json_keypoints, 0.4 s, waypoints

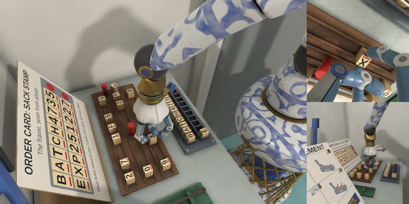R 475 -101 45, 0 -1 -100, 4 100 -1, 36, tips 0 29 102, 21 13 146, -21 12 147. Base. Camera 627 233 568, -29 -62 -73, -91 42 1
{"arm": {"points": [474.8, -100.0, 165.2, 474.0, -128.5, 45.3, 476.0, -72.8, 45.0], "thumb": [0.0, 28.7, 102.4], "index": [21.0, 12.6, 146.3], "middle": [-21.1, 12.2, 146.8]}, "base": [0.0, 0.0, 0.000]}

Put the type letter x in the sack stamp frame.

{"arm": {"points": [474.4, -99.8, 160.0, 473.8, -128.4, 40.2, 475.9, -72.6, 39.9], "thumb": [0.0, 28.2, 101.9], "index": [21.6, 12.0, 146.3], "middle": [-21.2, 12.3, 146.8]}, "base": [0.0, -0.1, 0.000]}
